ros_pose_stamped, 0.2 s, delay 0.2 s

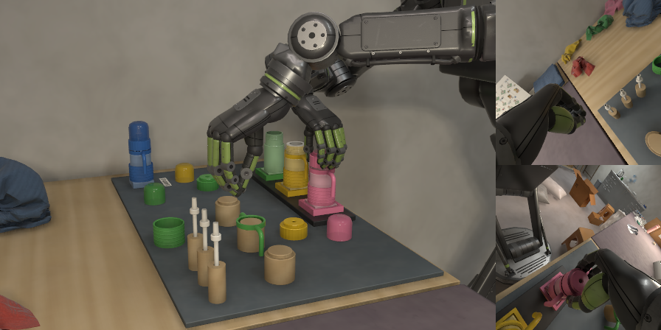R 370 -147 133, 0 -2 -100, -39 92 -1, 48, tips 14 12 124, 21 75 125, 4 75 125, -13 70 122, -28 72 110. L 681 178 215, 0 -1 -100, -98 17 0, 0, tips 15 -41 124, 22 -51 126, 4 -50 125, -12 -51 121, -28 -53 110. Base. Camera 939 912 470, -34 -90 -28, -94 35 -1
right_pose: {position: {x: 0.3699, y: -0.1468, z: 0.1329}, orientation: {x: 0.198, y: -0.980, z: 0.007, w: 0.004}}
right_gripper: {position: 0.0478}
right_thumb: {thumb_x: 0.0139, thumb_y: 0.0124, thumb_z: 0.1242}
right_index: {index_x: 0.0208, index_y: 0.0754, index_z: 0.1252}
right_middle: {middle_x: 0.0042, middle_y: 0.0748, middle_z: 0.1252}
right_ring: {ring_x: -0.0127, ring_y: 0.0697, ring_z: 0.1219}
right_little: {little_x: -0.0276, little_y: 0.0723, little_z: 0.1095}
left_pose: {position: {x: 0.6807, y: 0.1783, z: 0.2153}, orientation: {x: 0.643, y: -0.766, z: 0.003, w: 0.003}}
left_gripper: {position: 0.0000}
left_thumb: {thumb_x: 0.0147, thumb_y: -0.0412, thumb_z: 0.1242}
left_index: {index_x: 0.0216, index_y: -0.0511, index_z: 0.1259}
left_middle: {middle_x: 0.0039, middle_y: -0.0498, middle_z: 0.1250}
left_ring: {ring_x: -0.0123, ring_y: -0.0511, ring_z: 0.1215}
left_little: {little_x: -0.0279, little_y: -0.0529, little_z: 0.1095}
base: {forward: 0.0000, left: 0.0000, turn_left: 0.000}

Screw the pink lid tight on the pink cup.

right_pose: {position: {x: 0.3688, y: -0.1459, z: 0.1296}, orientation: {x: -0.181, y: -0.983, z: 0.008, w: 0.000}}
right_gripper: {position: 0.0318}
right_thumb: {thumb_x: 0.0189, thumb_y: 0.0534, thumb_z: 0.1131}
right_index: {index_x: 0.0201, index_y: 0.0516, index_z: 0.1192}
right_middle: {middle_x: 0.0041, middle_y: 0.0599, middle_z: 0.1212}
right_ring: {ring_x: -0.0127, ring_y: 0.0677, ring_z: 0.1219}
right_little: {little_x: -0.0276, little_y: 0.0692, little_z: 0.1095}
left_pose: {position: {x: 0.6800, y: 0.1776, z: 0.2159}, orientation: {x: 0.643, y: -0.766, z: 0.003, w: 0.003}}
left_gripper: {position: 0.0003}
left_thumb: {thumb_x: 0.0149, thumb_y: -0.0448, thumb_z: 0.1230}
left_index: {index_x: 0.0212, index_y: -0.0482, index_z: 0.1249}
left_middle: {middle_x: 0.0039, middle_y: -0.0498, middle_z: 0.1248}
left_ring: {ring_x: -0.0124, ring_y: -0.0510, ring_z: 0.1215}
left_little: {little_x: -0.0278, little_y: -0.0529, little_z: 0.1095}
base: {forward: 0.0000, left: -0.0002, turn_left: 0.000}
